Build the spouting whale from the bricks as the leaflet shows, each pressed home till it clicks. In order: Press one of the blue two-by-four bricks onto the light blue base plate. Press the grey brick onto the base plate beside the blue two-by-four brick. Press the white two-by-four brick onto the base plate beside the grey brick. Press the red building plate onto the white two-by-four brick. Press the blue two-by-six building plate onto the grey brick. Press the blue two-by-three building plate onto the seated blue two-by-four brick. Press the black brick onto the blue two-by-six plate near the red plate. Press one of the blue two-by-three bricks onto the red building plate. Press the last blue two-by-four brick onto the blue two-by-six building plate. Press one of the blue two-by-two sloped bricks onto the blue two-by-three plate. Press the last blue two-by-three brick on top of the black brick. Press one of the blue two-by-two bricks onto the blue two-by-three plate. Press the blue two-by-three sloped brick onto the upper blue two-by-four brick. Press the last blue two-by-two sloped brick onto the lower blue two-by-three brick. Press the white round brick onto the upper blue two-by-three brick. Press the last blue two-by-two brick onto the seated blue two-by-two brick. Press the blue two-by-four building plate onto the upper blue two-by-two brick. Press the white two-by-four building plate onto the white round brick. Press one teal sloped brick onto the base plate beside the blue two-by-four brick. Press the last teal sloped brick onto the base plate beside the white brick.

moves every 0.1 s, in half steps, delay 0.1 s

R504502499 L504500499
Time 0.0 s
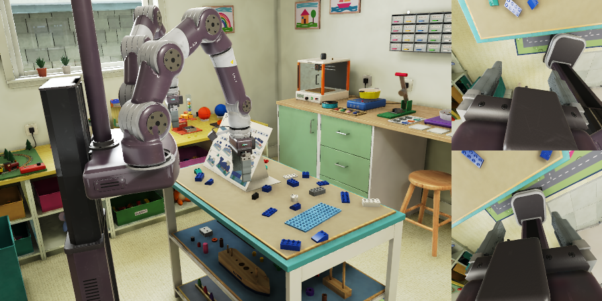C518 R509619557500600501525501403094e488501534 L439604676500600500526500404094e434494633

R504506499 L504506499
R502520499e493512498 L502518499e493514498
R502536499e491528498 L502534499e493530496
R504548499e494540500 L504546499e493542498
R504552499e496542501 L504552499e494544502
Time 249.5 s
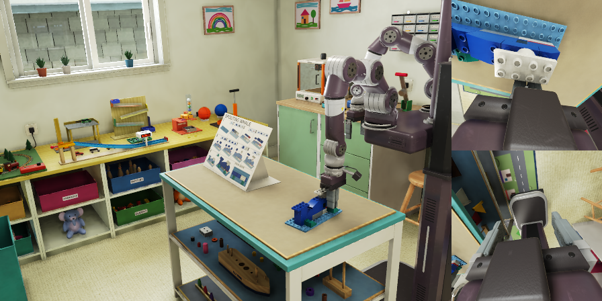C518 R654643728499600500585501553094e684525712 L593671593499600501575500566008e596544596

L498510501
L498510499
L498512499
L498516499
L498522499
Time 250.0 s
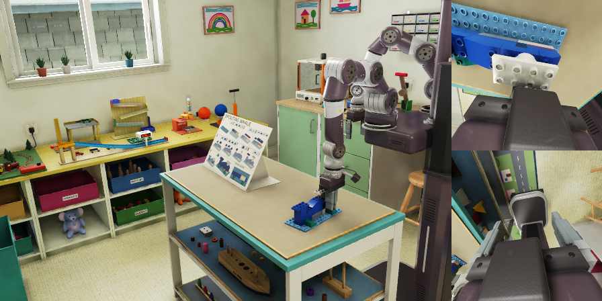C518 R654642728499600500585501553094e683524712 L593672594498600501575500566008e596546596

L498524499
hold
hold
hold
hold
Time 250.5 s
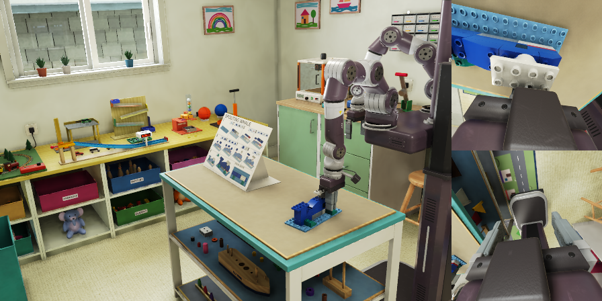C518 R654643728499600500585501553094e683525712 L593673594498600501575501566008e596546596

L499512498
L499504498
L499502498
L498502499499500498512
hold
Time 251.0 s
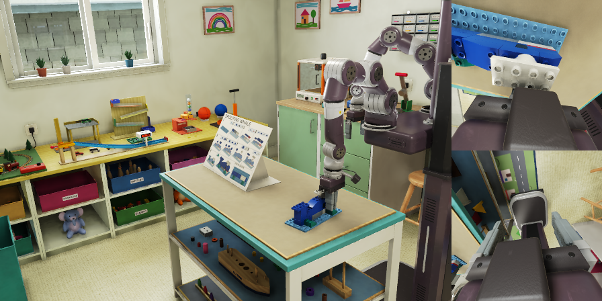C518 R654642728499600500585501553094e683525712 L593673594498600501575501566014e596546596

hold
hold
L500502500
Le509498502
Le512502505
Le512502505
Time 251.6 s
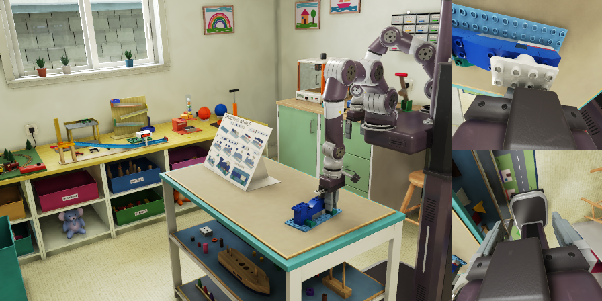C518 R654642728499600500585501553094e683524712 L593672594499600501575500566020e597546597

Re498500501 Le510500508
hold
Le502498499
Le503498497
L498504499e502498499
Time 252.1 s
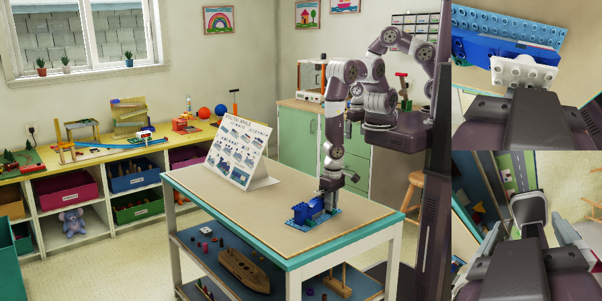C518 R654642728499600500585501553094e683524712 L593672594499600501575500566020e598546598

Le502498499
Le504498499
Le502498499
Le502498499
Le502498499
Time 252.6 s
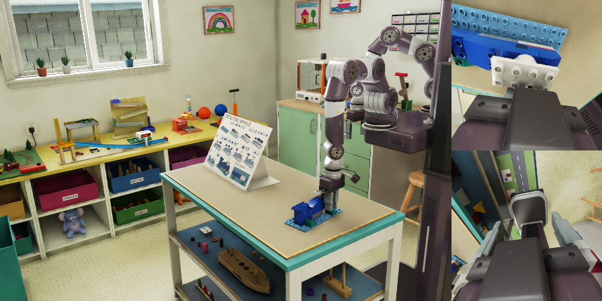C518 R654642728499600500585501553094e683524712 L593672594499600501575500566020e599546598

Le502498499
L498502499e502498499
L500496494e506492498
L506486490e514484496
L506474492e524474506
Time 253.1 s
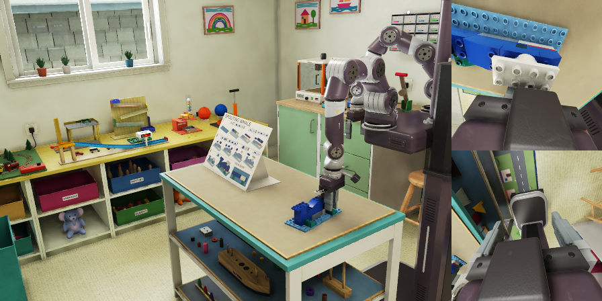C518 R654642728499600500585501553094e683524713 L593671593499600501575500566020e600544598

Re502500499 L503466495e516464506
L499456498
L498450499
L498452501
L498452501500500500540
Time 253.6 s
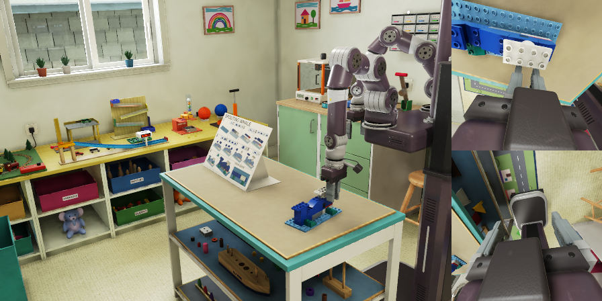C518 R654643728499600500585501553094e683524713 L594660592499600501575501566020e601532598

L498452501
Re504502499 L501456502502500499500e523458517
L498472501e528474519
L506478500e528478519
L507478496
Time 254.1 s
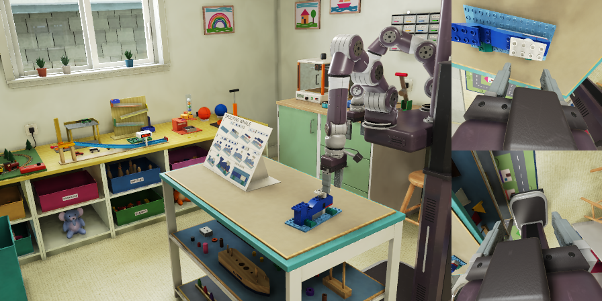C518 R654643728499600500585501553094e684525712 L593650593497600502575501566060e605524601

L501496498499500498500
hold
hold
hold
R500498500 L499500498
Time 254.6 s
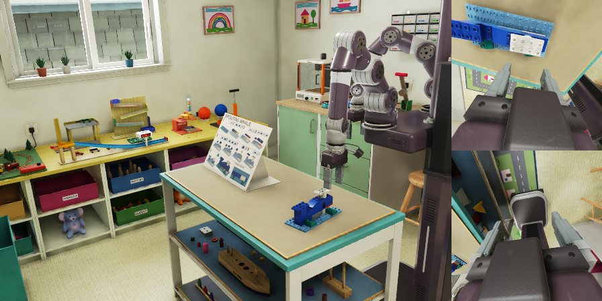C518 R654642728499600500585501553094e684525712 L594648592498600501575500566060e605523601

R498488499e499484502 L498490499e500484500
R498472499e497466503 L498472499e498468499
R498458499e499454502 L498458499e500454500
R500450500e504448499 L498450499e505448503
R500446500e508446498 L498446501e508444506
